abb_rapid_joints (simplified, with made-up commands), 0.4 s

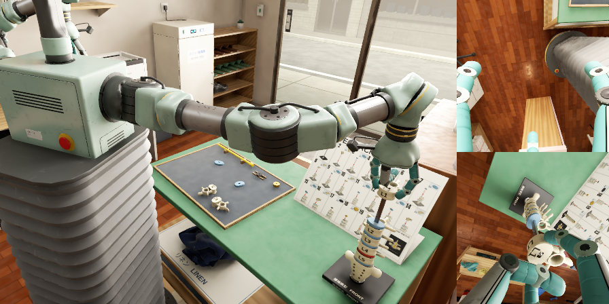R joints 80 110 -68 60 128 -117 16, 119 -817 338, 9 -8 -99, 89 -44 11, 40, tips 0 28 102, 26 11 149, -26 11 149. L joints 112 61 -75 122 -119 146 -80, 345 293 454, 0 0 -100, 0 -100 0, 142, tips 0 82 147, 71 -41 147, -71 -41 147. Torso joints 443. Base. Camera -592 -663 778, 82 28 -49, 34 -94 3
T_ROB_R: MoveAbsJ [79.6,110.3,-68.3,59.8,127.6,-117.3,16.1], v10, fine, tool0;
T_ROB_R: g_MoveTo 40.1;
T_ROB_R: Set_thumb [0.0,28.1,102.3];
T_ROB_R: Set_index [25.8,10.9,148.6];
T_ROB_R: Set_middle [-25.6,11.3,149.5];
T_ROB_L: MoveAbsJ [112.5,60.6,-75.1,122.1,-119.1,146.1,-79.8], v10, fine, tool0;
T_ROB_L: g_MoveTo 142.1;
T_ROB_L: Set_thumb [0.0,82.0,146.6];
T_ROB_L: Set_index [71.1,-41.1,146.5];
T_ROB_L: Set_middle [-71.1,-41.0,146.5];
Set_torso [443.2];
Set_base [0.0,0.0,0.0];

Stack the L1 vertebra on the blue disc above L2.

T_ROB_R: MoveAbsJ [99.3,123.5,-81.0,76.4,118.1,-94.2,6.9], v200, fine, tool0;
T_ROB_R: g_MoveTo 25.5;
T_ROB_R: Set_thumb [0.0,27.7,101.6];
T_ROB_R: Set_index [13.9,9.0,145.8];
T_ROB_R: Set_middle [-13.4,9.7,146.4];
T_ROB_L: MoveAbsJ [113.0,60.4,-75.4,121.7,-119.2,146.5,-80.2], v10, fine, tool0;
Set_torso [440.2];
Set_base [0.0,-0.1,0.0];
